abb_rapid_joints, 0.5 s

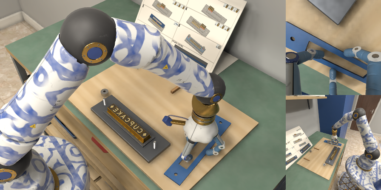R joints 19 35 1 101 -2 46 -30, 503 -146 19, -4 0 -100, 97 24 -3, 53, tips 0 -31 136, 31 17 138, -32 17 138. Torso joints 521. Base. Camera 103 -476 778, 39 58 -72, 82 -58 -2
MoveAbsJ [19.0,35.0,1.5,100.8,-2.1,46.1,-30.2], vmax, fine, tool0;
g_MoveTo 52.6;
Set_thumb [0.0,-31.1,135.8];
Set_index [31.3,16.8,137.8];
Set_middle [-32.1,17.0,137.8];
Set_torso [521.2];
Set_base [0.0,0.0,0.0];

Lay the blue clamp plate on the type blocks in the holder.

MoveAbsJ [19.0,34.6,1.5,100.6,-2.1,47.0,-30.3], vmax, fine, tool0;
g_MoveTo 36.4;
Set_thumb [0.0,-29.6,135.2];
Set_index [24.8,14.4,135.8];
Set_middle [-23.3,13.5,135.4];
Set_base [-0.1,0.0,0.0];
